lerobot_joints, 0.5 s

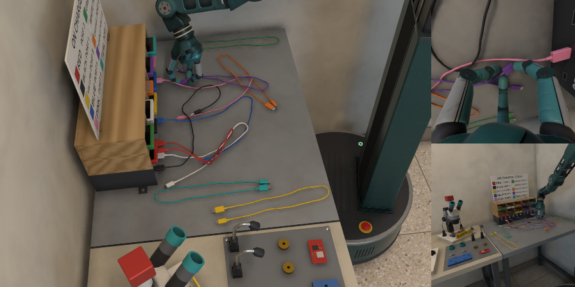R joints 4 44 31 22 -105 28, 550 19 17, 10 6 -99, 83 -55 5, 25, tips 0 -17 153, 26 15 153, -13 8 152. Torso joints 695. Base. Camera 245 1081 1058, 13 -61 -78, -99 -14 -6
{"j1.pos": 3.8, "j2.pos": 44.4, "j3.pos": 30.7, "j4.pos": 22.5, "j5.pos": -105.2, "j6.pos": 27.6, "grip.pos": 17, "thumb_x.pos": 0.0, "thumb_y.pos": -16.7, "thumb_z.pos": 153.0, "index_x.pos": 26.3, "index_y.pos": 15.2, "index_z.pos": 153.2, "middle_x.pos": -13.4, "middle_y.pos": 7.7, "middle_z.pos": 152.1, "t1.pos": 695.3, "forward.pos": 0.0, "left.pos": 0.0, "turn_left.pos": 0.0}

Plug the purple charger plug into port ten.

{"j1.pos": 3.8, "j2.pos": 45.7, "j3.pos": 27.0, "j4.pos": 22.1, "j5.pos": -103.4, "j6.pos": 27.2, "grip.pos": 10, "thumb_x.pos": 0.0, "thumb_y.pos": -4.0, "thumb_z.pos": 152.7, "index_x.pos": 29.4, "index_y.pos": 17.2, "index_z.pos": 152.0, "middle_x.pos": -7.4, "middle_y.pos": 4.0, "middle_z.pos": 152.4, "t1.pos": 694.9, "forward.pos": 0.0, "left.pos": 0.0, "turn_left.pos": 0.0}
